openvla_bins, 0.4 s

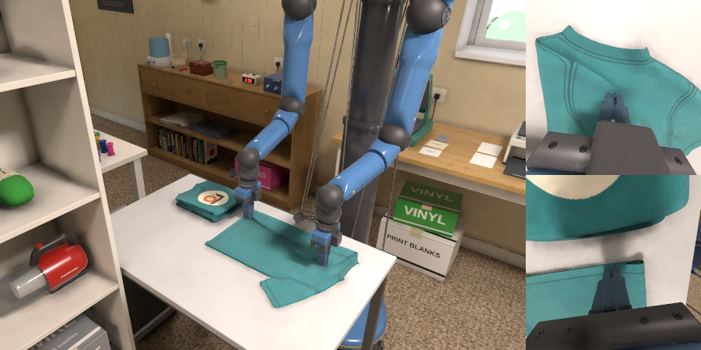R -53 142 1440, -2 88 47, 57 -38 73, 3. L 182 260 1227, -2 88 47, -57 37 -73, 4. Base. Camera 823, 2 -88 -47

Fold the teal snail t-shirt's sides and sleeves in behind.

130 127 130 128 128 128 0 129 127 130 128 128 128 0 128 128 128
